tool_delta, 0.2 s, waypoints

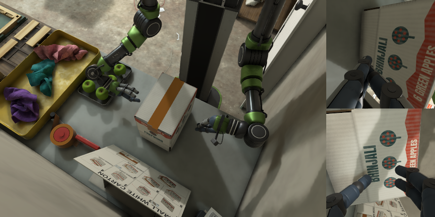R -138 944 516, 86 -14 -50, -12 -99 6, 37, tips 0 -23 148, 12 32 150, -12 30 149. L 139 890 356, -64 71 30, -64 -70 30, 0, tips 0 -19 144, 12 -23 158, -12 -23 158. Base. Camera 1062, -1 90 44, 100 1 0

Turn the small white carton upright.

R500500500500500500463t500557487i500480505m500480507 L500500500t500483487i500512498m500511499 B500500500
